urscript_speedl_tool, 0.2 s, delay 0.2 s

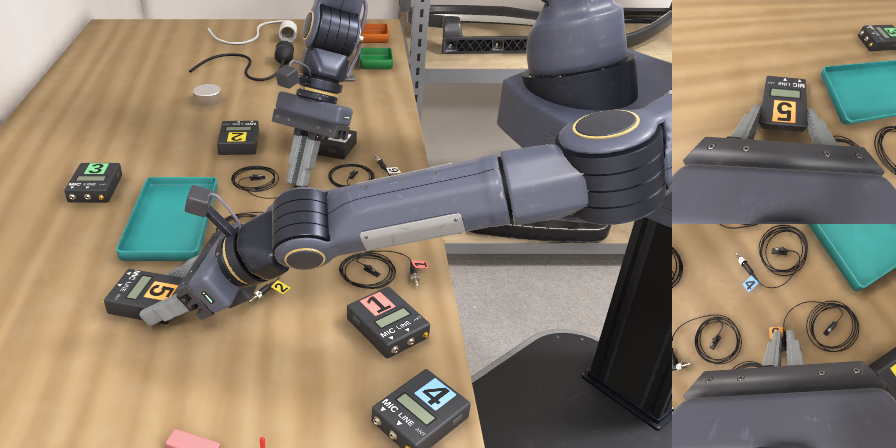R -59 567 923, -23 88 -41, -87 0 49, 7. L -209 567 647, -78 59 20, 25 0 97, 64. Camera 586, 0 58 81, 100 0 0

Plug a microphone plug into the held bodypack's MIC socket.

speedl(in_tool([0.009, -0.001, -0.020, 0.00, 0.00, 0.00]), a=5) # right
rq_move(254) # right
speedl(in_tool([0.008, 0.000, -0.006, 0.00, 0.00, 0.00]), a=5) # left
rq_move(130) # left
